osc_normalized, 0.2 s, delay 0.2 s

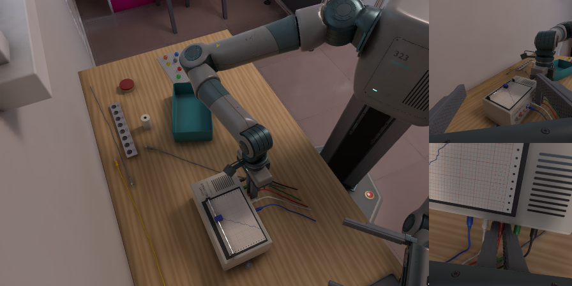R 504 -231 51, 7 12 -99, -51 -85 -13, 10. L 615 32 288, 17 -97 -16, -98 -18 6, 128. Base. Camera 892 -102 948, -44 -32 -84, -57 82 -1

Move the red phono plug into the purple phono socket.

[0.018, -0.008, 0.000, 0.000, 0.000, 0.000, 1.00, 0.000, 0.002, 0.000, 0.000, 0.000, 0.000, -1.00, 0.000, 0.000, 0.000]
